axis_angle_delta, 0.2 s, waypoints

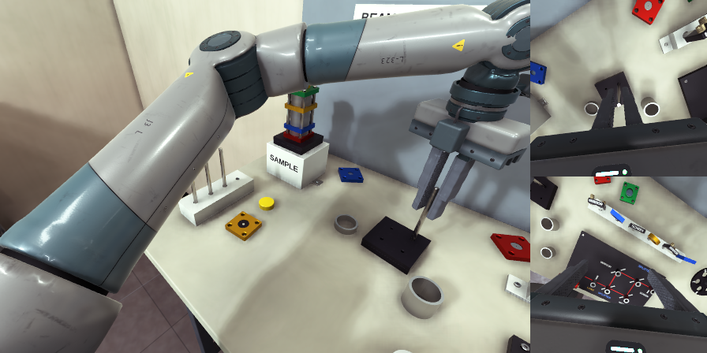R 365 -374 239, 0 0 -100, 0 -100 0, 128. L 547 -93 104, 0 0 -100, -65 -76 0, 17. Base. Head 23 35. Camera 136 32 396, 75 32 -57, 39 -92 0

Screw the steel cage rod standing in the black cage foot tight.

right position: 0.0 0.0 0.0; rotation: -0.53 -0.85 0.01 0.1
left position: -0.1 0.0 0.2; rotation: -0.01 0.00 1.00 60.4
base: 0.0 0.0 0.0
